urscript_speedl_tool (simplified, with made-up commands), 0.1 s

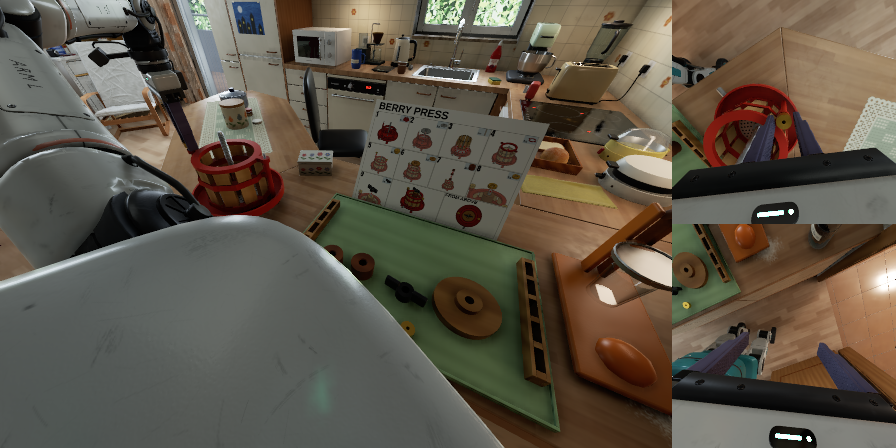R 369 124 -181, 0 100 0, 53 0 -85, 128. L -392 274 597, 0 100 0, -66 0 75, 35. Base. Head 58 44. Camera 471, 0 69 72, 100 0 0

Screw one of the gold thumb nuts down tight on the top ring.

right: speedl(in_tool([0.000, 0.000, 0.000, 0.00, 0.00, 0.00]), a=5)
right: rq_move(0)
left: speedl(in_tool([0.000, 0.000, 0.000, 0.00, 0.01, -1.91]), a=5)
left: rq_move(186)
set_base([0.000, 0.000, 0.00])
set_head([0.00, 0.00])
